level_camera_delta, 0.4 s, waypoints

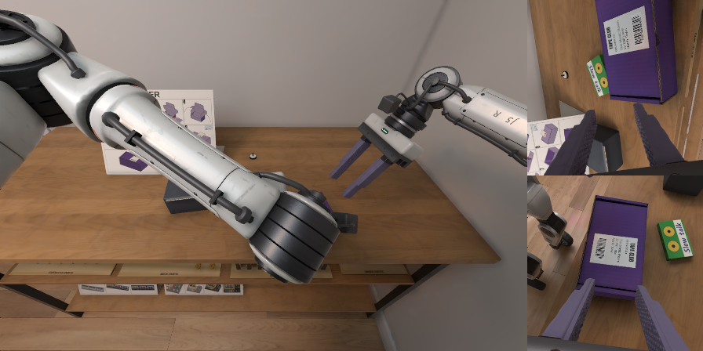R 196 362 360, -49 87 -9, -20 -1 98, 56. L -5 351 266, -12 74 66, 15 67 -73, 52. Base. Head 6 43. Camera 526, 0 68 73, 100 0 0

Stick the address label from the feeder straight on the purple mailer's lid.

R543480493499500500569 L413480483499500501569 B500500500
